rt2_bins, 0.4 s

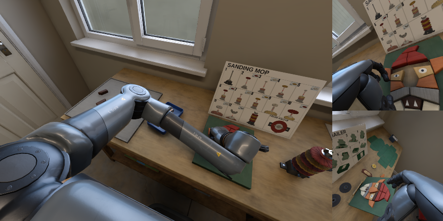R 488 -586 1217, -12 21 -97, -13 -97 -20, 96, tips 17 -13 122, 29 106 123, 6 107 125, -18 107 121. L 472 -80 840, 1 -1 -100, -90 -44 -1, 19, tips 17 -21 108, 26 -69 109, 6 -44 66, -13 -42 60. Base. Head 22 48. Camera 123 29 1379, 62 25 -74, 37 -93 0

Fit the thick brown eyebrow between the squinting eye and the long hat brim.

0 128 128 128 128 128 128 0 128 128 128 128 128 128 128 128 128 128 128 128 149 203 141 128 128 177 197 128 127 128 128 128 128 128 128 132 128 129 131 128 128 128 128 128
